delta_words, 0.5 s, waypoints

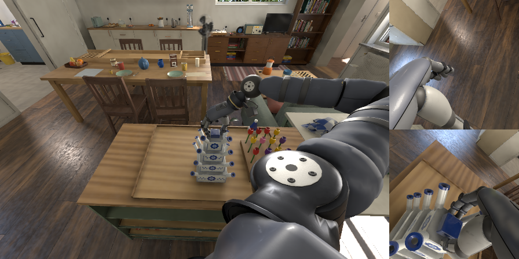R 81 420 433, 1 100 1, -100 1 4, 37, tips 16 19 125, 25 71 125, 6 71 126, -10 42 56, -22 42 51. L -553 252 43, 0 100 0, 72 0 -70, 96, tips 15 12 123, 21 -106 124, 4 -106 125, -13 -107 122, -28 -104 102. Base. Head -46 43. Camera 706, 0 68 73, 100 0 0

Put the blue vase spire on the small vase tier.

R up 22 tipnear 1 open 17t500492500i500510500m500510500r500499508l500498507 L right 0 B500500500 E500500
